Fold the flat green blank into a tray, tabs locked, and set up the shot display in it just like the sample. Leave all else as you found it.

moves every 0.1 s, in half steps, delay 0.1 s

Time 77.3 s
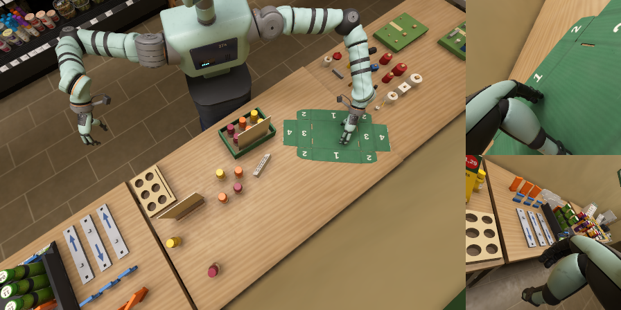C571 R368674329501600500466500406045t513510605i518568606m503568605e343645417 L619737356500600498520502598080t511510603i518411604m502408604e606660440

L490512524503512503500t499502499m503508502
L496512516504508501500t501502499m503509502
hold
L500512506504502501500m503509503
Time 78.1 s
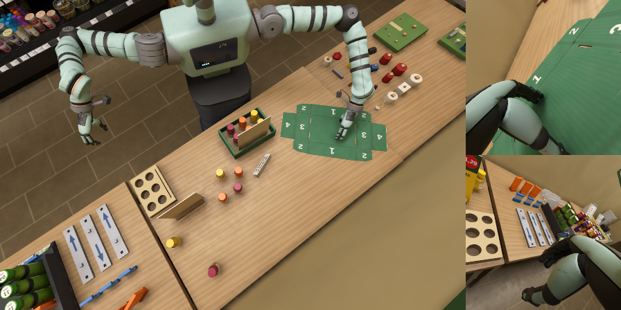C571 R368674329501600500466500406045t513510605i518568606m503568605e343645417 L617737360500600497529503596080t511510602i518411604m503409605e606659443

Lt504498501
Lt501498501
Lt500497500m503511502
L497512511506508500500t500497500e500502494
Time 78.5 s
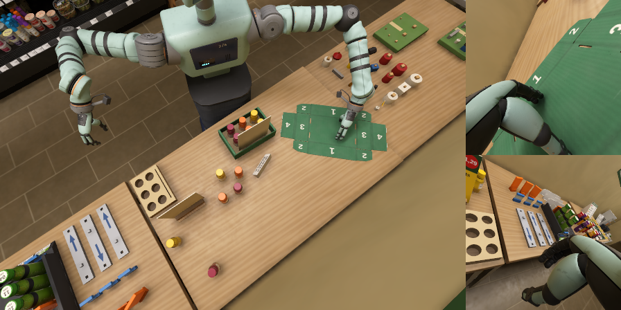C571 R368674329501600500466500406045t513510605i518568606m503568605e343645417 L617737360500600497529503596080t512509602i518411604m503409605e606659443

L494512517503516500500t502497500e500502497
L491512525503528500500t498497500m504511502
L487512535504538501500
L483514542504538501500t499500500
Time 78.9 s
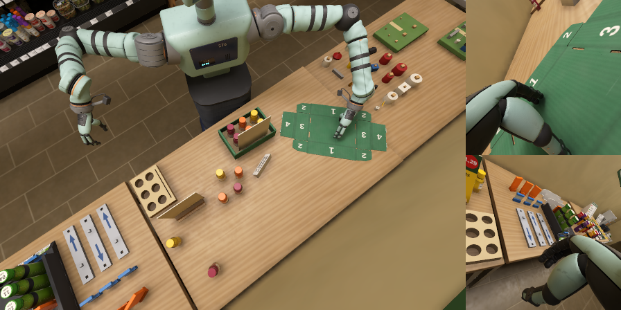C571 R368674329501600500466500406045t513510605i518568606m503568605e343645417 L616737362500600496539503592080t512506602i518411604m504411606e605659444

L479514547503536500500t501501500m502508501e499510516
L477514542503528500500t501501500e497514523
L479514535506516500500t504501500m502506501e497512520
L486514525506508500500t500500501m502505501
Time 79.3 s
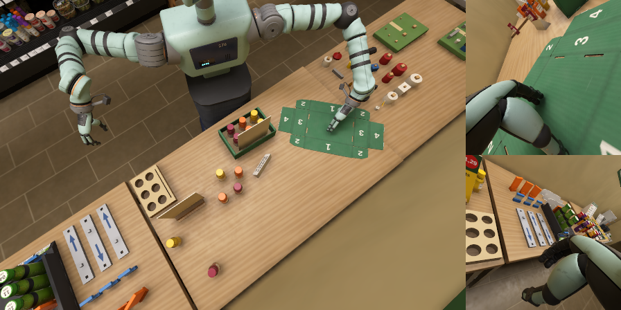C571 R368674329501600500466500406045t513510605i518568606m503568605e343645417 L611737370499600496560504580080t510506602i518411604m504414605e605660448

Lt500500501m502504502
Lt501500501m502503502
Lt500499500
Lt502500500m501502502
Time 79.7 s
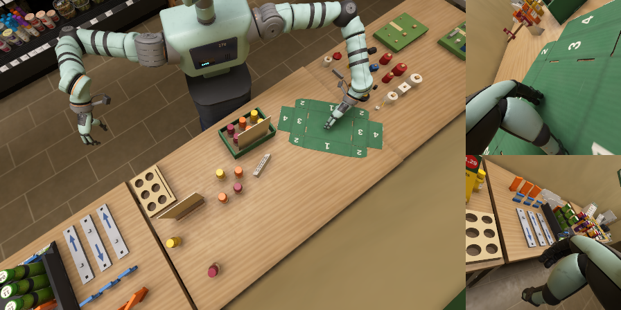C571 R368674329501600500466500406045t513510605i518568606m503568605e343645417 L610737372499600497562503578080t509506603i518411604m504414605e605660450

Lt500500499m501501502
Lt502501500m501500502
Lt502501500
L500514506t500501500m501499501
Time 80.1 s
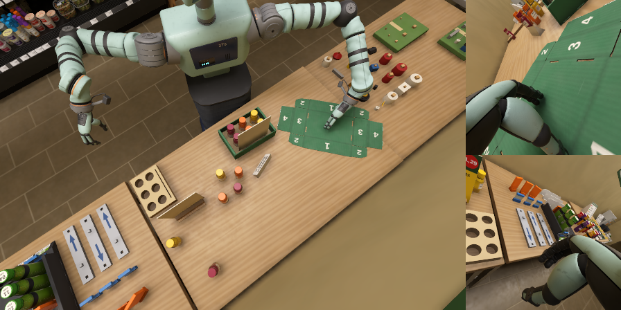C571 R368674329501600500466500406045t513510605i518568606m503568605e343645417 L610737372499600496562503578080t509505602i518411604m504413606e605660450

Lt502501500
Lt501501500m501498501
Lt503501500
Lt501501500m502497501
Lm502496500
Lt502501500
Lt500501500m502495500
hold
Lt501501500m501494500
hold
Lm501493500
hold
Lt500501500m502493500
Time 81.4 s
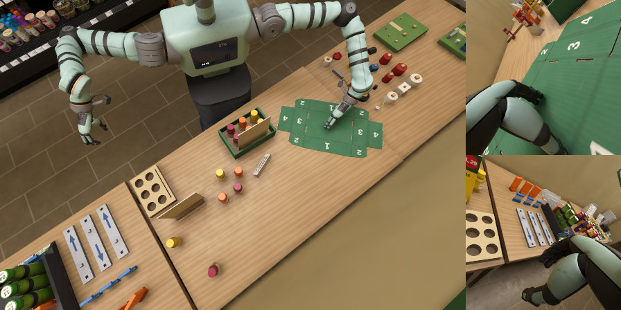C571 R368674329501600500466500406045t513510605i518568606m503568605e343645417 L610737372499600497562503578080t509504603i518411604m503413605e605659450

Lt503502500m502494500
Lt507507501m500501500
Lt510509500i500496499m499500500
Lt507514496i500489494m499495496
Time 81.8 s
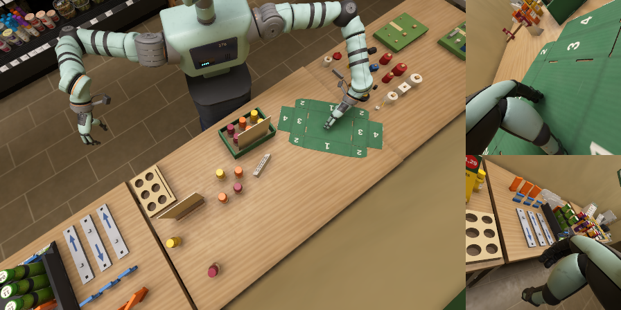C571 R368674329501600500466500406045t513510605i518568606m503568605e343645417 L609737372499600497562503578080t508505603i518411604m504409605e605659450

Lt507520491i500480488m499488493
Lt500518488i500483488m500486491
Lt499514489i500487490m500485490
Li500493493m500490493
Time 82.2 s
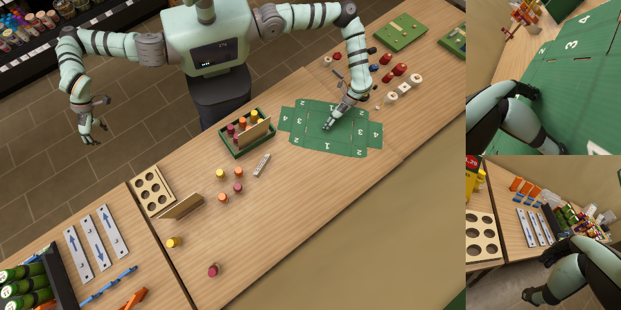C571 R368674329501600500466500406045t513510605i518568606m503568605e343645417 L609738373499600498563502578080t515524596i518396596m503400599e605660449

Lt498504496i500497496m500494495
Lt499501498
L499496499
L500494475499490501500
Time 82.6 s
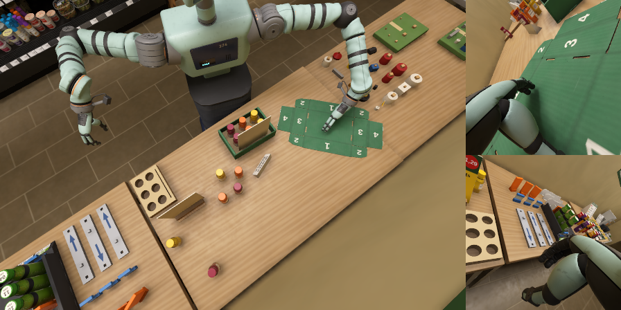C571 R368673329501600500466500406045t513510605i518568606m503568605e343645417 L610739373499600499563502578080t512531589i518390590m503390591e605660449

L499492453499482501500
L497500466499486501500
L500510489
L500514500
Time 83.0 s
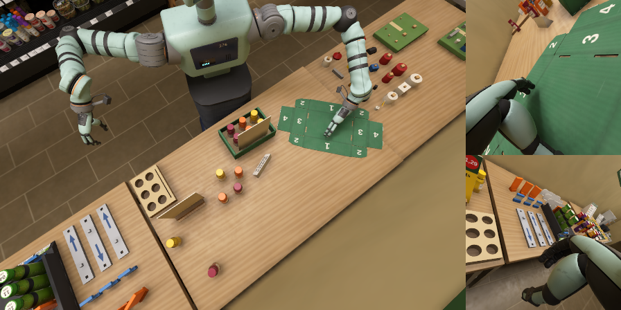C571 R369673329501600500466500406045t513510605i518568606m503568605e343645417 L609739366498600498555503583080t513531589i518390590m503390591e605663446

L499510504
L491506511500504500500
L486506520500506500500t501500501
L477506531500508500500
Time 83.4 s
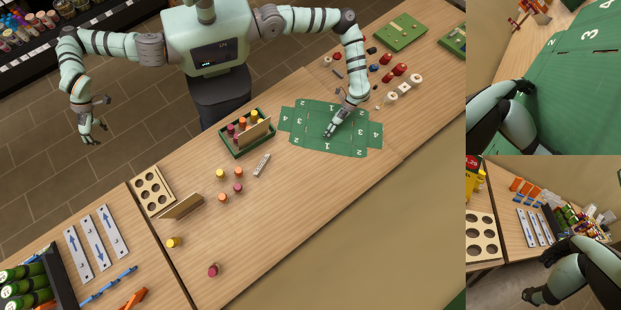C571 R368673329501600500466500406045t513510605i518568606m503568605e343645417 L609741366499600498556502583080t511531588i518390590m503389591e605664446

L467504541500512500500
L462506547499512501500t504500501m501501501
L460506545499512501500t505500501
L460506545499510501500
